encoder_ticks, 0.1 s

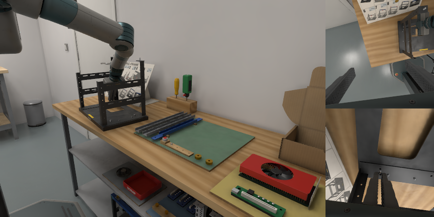R joints 72 2 -112 71 -90 35 -21, 591 187 852, 1 50 -87, -100 3 0, 8. L joints 109 68 -81 116 -72 110 -128, 472 400 1306, 0 0 -100, 0 -100 0, 128. Torso joints 862. Base. Camera 29 -1058 1219, 59 74 -31, 78 -63 0
2868,2071,777,2855,1027,2446,1807,8,3286,2821,1121,3368,1234,3298,590,128,862,0,0,2048

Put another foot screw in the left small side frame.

2864,2069,776,2851,1026,2444,1804,0,3286,2821,1121,3368,1234,3298,590,128,862,0,0,2048
